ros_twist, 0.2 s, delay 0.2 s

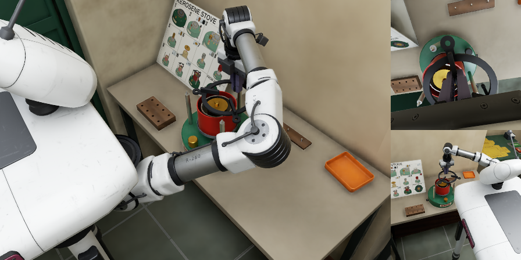R 681 110 1051, 0 0 -100, 12 -99 0, 7. Base. Camera 152 -546 1773, 34 59 -73, 82 -56 -8

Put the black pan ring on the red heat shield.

twist: {linear: {x: -0.012, y: 0.032, z: -0.038}, angular: {x: -0.01, y: 0.00, z: -0.03}}
gripper: {position: 0.000}
cmd_vel: {linear: {x: 0.000, y: 0.000}, angular: {z: 0.00}}
